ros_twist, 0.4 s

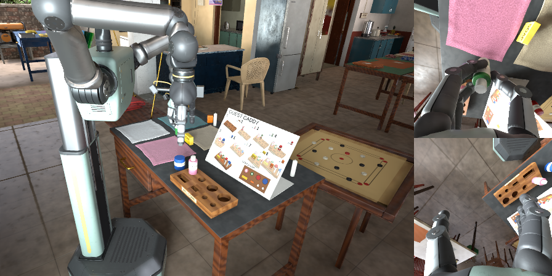R 411 -434 1219, 0 0 -100, 0 100 0, 126, tips 0 -75 145, 23 74 147, 0 74 147, -23 74 147. L 342 114 999, 1 -1 -100, 68 73 0, 26, tips 0 21 144, 23 -1 144, 0 -22 147, -23 -5 146. Base. Camera 469 -1184 1565, 2 89 -45, 100 0 4

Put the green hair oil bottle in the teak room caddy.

right_twist: {linear: {x: -0.001, y: -0.003, z: -0.001}, angular: {x: 0.00, y: 0.00, z: 0.00}}
right_gripper: {position: 0.126}
right_thumb: {thumb_x: 0.000, thumb_y: 0.000, thumb_z: 0.000}
right_index: {index_x: 0.000, index_y: 0.000, index_z: 0.000}
right_middle: {middle_x: 0.000, middle_y: 0.000, middle_z: 0.000}
right_ring: {ring_x: 0.000, ring_y: 0.000, ring_z: 0.000}
left_twist: {linear: {x: -0.001, y: -0.002, z: 0.000}, angular: {x: 0.00, y: 0.00, z: 0.00}}
left_gripper: {position: 0.011}
left_thumb: {thumb_x: 0.000, thumb_y: 0.000, thumb_z: 0.000}
left_index: {index_x: 0.000, index_y: 0.000, index_z: 0.000}
left_middle: {middle_x: 0.000, middle_y: 0.000, middle_z: 0.000}
left_ring: {ring_x: 0.000, ring_y: 0.000, ring_z: 0.000}
cmd_vel: {linear: {x: 0.176, y: -0.227}, angular: {z: -0.203}}
